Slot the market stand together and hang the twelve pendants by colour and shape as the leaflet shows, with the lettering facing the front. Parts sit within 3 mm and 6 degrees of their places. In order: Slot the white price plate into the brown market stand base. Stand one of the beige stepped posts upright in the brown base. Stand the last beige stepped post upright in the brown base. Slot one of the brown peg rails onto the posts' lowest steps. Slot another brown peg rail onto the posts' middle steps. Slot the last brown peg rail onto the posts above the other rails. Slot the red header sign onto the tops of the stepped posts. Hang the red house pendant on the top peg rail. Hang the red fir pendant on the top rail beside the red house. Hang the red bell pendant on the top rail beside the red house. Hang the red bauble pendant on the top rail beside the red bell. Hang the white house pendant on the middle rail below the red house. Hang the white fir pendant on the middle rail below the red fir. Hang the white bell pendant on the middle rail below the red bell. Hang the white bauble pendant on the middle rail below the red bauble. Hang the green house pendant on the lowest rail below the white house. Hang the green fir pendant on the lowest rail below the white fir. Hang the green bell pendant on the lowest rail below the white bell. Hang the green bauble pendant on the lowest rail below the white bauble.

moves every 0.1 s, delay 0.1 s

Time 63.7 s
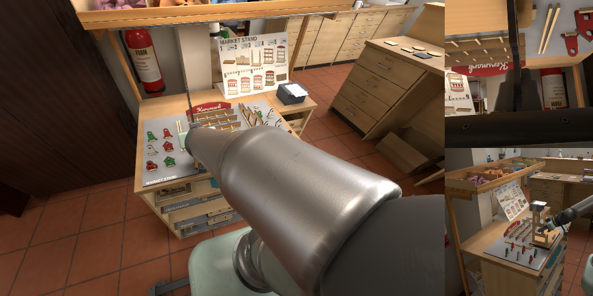C550 R476608357478563575404500472006e525522246

R501501500500500500518
R500500500
hold
hold
hold
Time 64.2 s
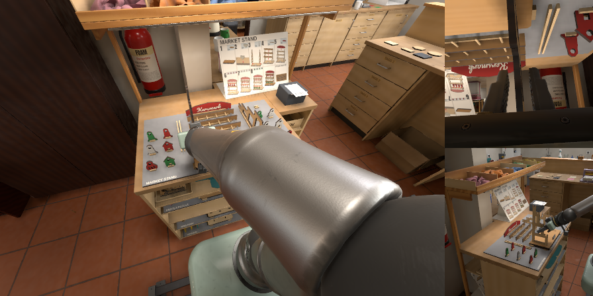C550 R476608357478563575404500472024e525522246

hold
hold
R502493499499501500500
R503492495496501499500
R503495490491500497500
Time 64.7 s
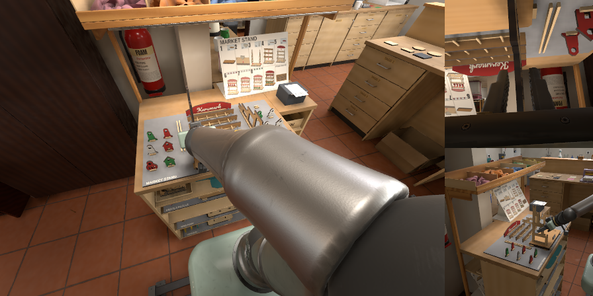C550 R477607357478563575404500472024e528522246

R504493486488500496500
R505489482485499496500
R505486480483499495500
R504485481482500495500
R504483482482500495500
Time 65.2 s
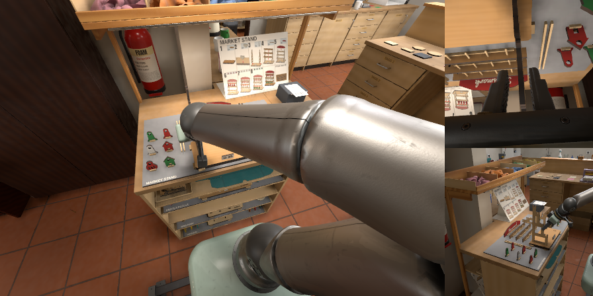C550 R479601349483580557404500472024e544522250

R506482485483500495500
R514486493483500494500
R523491502483500494500
R533498514483500495500
R540504523484500495500
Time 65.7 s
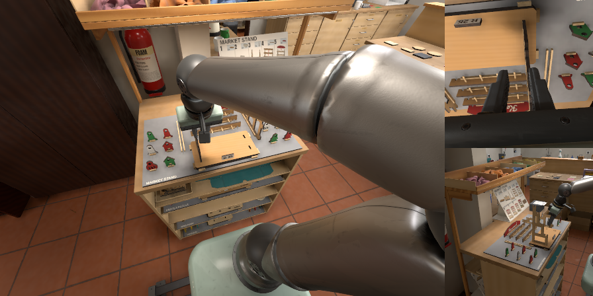C550 R486593343492596528404500472024e544521256

R539508531485500495500
R533510536485500496500
R524513541487500496500
R518514545488500496500
R516513545488500496500
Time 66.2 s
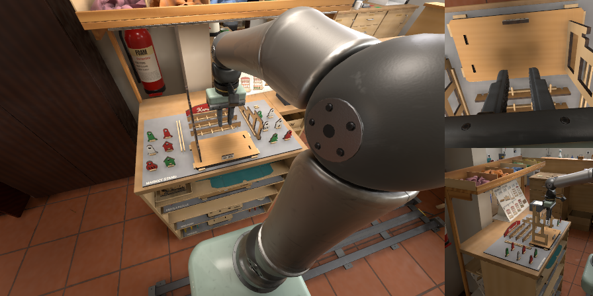C550 R504598361499600499404499471024e528520276

R518513545489500496500
R523511542489500496500
R528508541488500496500
R532506539488500496500
R534506536489500496500
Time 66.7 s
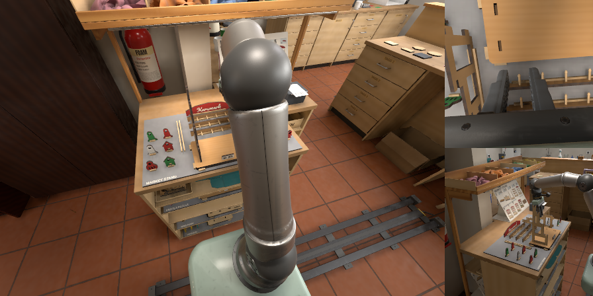C550 R516604385507597476404499471024e512532310

R534507534490500497500
R530510531492500497500
R520513523496500498500
R511512514
R505507506500500500500
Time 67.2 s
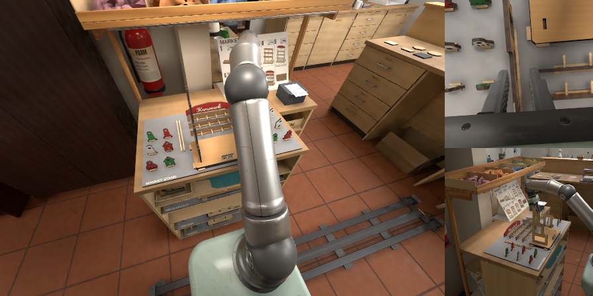C550 R532609402511591460404500472024e515551336

hold
hold
hold
hold
R501506498497500499500
R501513495494500498500
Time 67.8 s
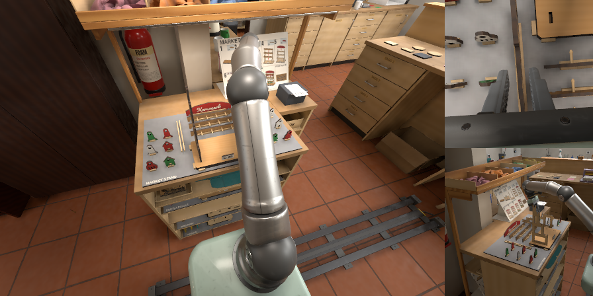C550 R533611404511591460404500472024e516553338

R502518494492500497500
R503520492491500497500
R503522492490500497500
R502520492490500497500
R502515494492500498500
